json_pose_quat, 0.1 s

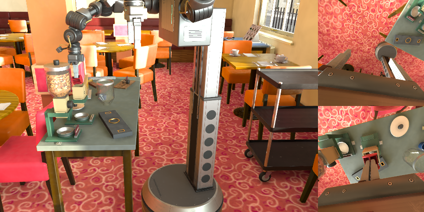R 625 -38 267, 2 0 -100, -22 -98 0, 2. L 405 489 516, 0 0 -100, 0 -100 0, 110. Base. Camera 584 1456 668, -25 -89 -37, -96 27 1
{"right": {"position": [0.625, -0.038, 0.267], "rotation": [0.000, -0.994, 0.110, -0.012], "gripper": 0.002}, "left": {"position": [0.405, 0.489, 0.516], "rotation": [0.000, 1.000, 0.000, 0.000], "gripper": 0.110}, "base": [0.000, 0.000, 0.000]}

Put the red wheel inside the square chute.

{"right": {"position": [0.626, -0.039, 0.259], "gripper": 0.004}, "left": {"position": [0.406, 0.489, 0.516], "rotation": [0.000, 1.000, 0.001, 0.000]}}
